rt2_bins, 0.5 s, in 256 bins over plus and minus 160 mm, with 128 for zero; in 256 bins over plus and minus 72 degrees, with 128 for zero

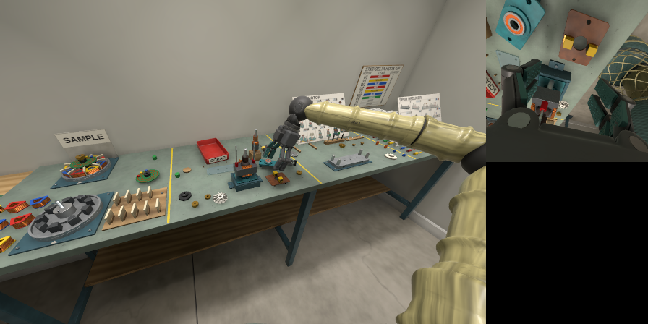R 659 -303 106, -2 39 -92, -100 -6 0, 87. Base. Head -15 33. Camera 136 -26 479, 81 -22 -54, -27 -96 0

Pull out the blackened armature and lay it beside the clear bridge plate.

0 145 194 175 186 131 129 56 128 128 128 128 128
